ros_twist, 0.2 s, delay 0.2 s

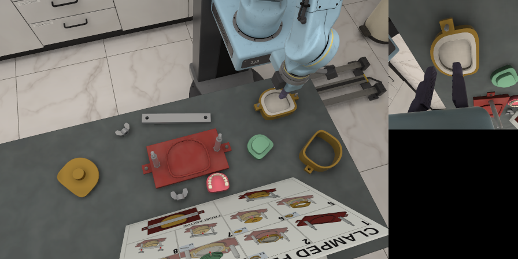R 384 -77 58, -1 0 -100, 100 3 -1, 27. Camera 688 -409 708, -38 12 -92, 27 96 1

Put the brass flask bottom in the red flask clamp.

twist: {linear: {x: 0.044, y: -0.026, z: -0.074}, angular: {x: 0.00, y: 0.00, z: -0.08}}
gripper: {position: 0.027}
